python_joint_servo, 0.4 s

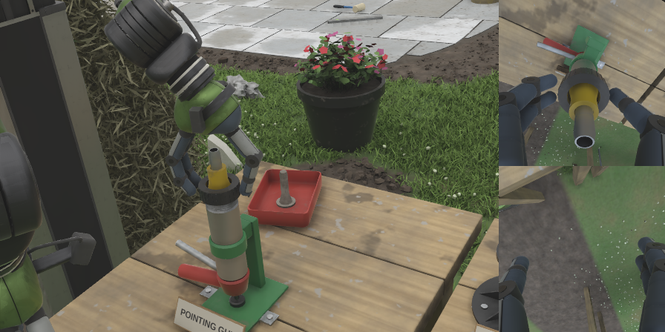R joints 18 43 34 -4 -112 -7, 611 -400 225, 8 -2 -100, 98 -20 8, 126, tips 0 -75 146, 12 74 147, -12 74 147. L joints -39 15 80 -35 -77 -115, 518 -54 229, -1 -1 -100, 92 40 -1, 62, tips 0 41 145, 12 -37 146, -12 -38 146. Torso joints 834. Camera 1039 -525 640, -61 63 -48, 75 65 -11
right.servo_j([0.312, 0.748, 0.601, -0.074, -1.957, -0.115])
right.gripper.move(0.126)
right.move_thumb(0.000, -0.075, 0.146)
right.move_index(0.012, 0.074, 0.147)
right.move_middle(-0.012, 0.074, 0.147)
left.servo_j([-0.680, 0.263, 1.390, -0.617, -1.339, -2.000])
left.gripper.move(0.062)
left.move_thumb(0.000, 0.041, 0.145)
left.move_index(0.012, -0.037, 0.146)
left.move_middle(-0.012, -0.038, 0.146)
torso.move(0.834)

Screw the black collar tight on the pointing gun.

right.servo_j([0.311, 0.747, 0.604, -0.074, -1.958, -0.114])
left.servo_j([-0.679, 0.484, 1.061, -0.613, -1.895, -1.106])
left.gripper.move(0.056)
left.move_thumb(0.000, 0.036, 0.145)
left.move_index(0.012, -0.034, 0.146)
left.move_middle(-0.012, -0.034, 0.146)
